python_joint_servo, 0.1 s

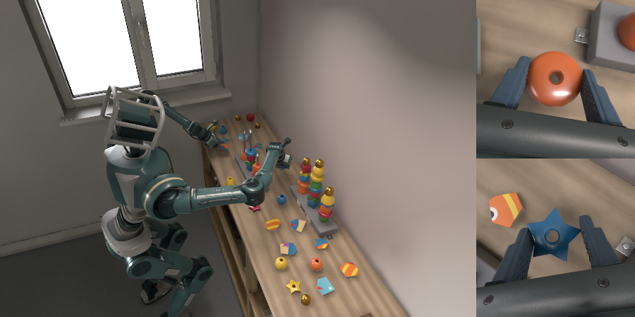R joints 93 34 -96 72 -93 54 12, 668 -163 90, 48 25 -84, 47 -88 0, 51. L joints 107 50 -122 117 -134 45 73, 534 170 62, 66 -21 -72, -30 -95 0, 55. Torso joints 292. Base. Camera -222 -1103 1166, 43 65 -63, 82 -57 -3
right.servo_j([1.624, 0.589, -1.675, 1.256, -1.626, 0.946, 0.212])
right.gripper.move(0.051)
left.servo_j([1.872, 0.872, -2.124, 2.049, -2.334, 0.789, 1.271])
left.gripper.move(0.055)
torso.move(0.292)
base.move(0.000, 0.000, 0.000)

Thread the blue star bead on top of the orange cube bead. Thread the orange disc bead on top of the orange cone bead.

right.servo_j([1.717, 0.616, -1.650, 1.316, -1.595, 1.051, 0.258])
right.gripper.move(0.042)
left.servo_j([1.974, 0.839, -2.115, 2.057, -2.198, 0.811, 1.219])
left.gripper.move(0.045)
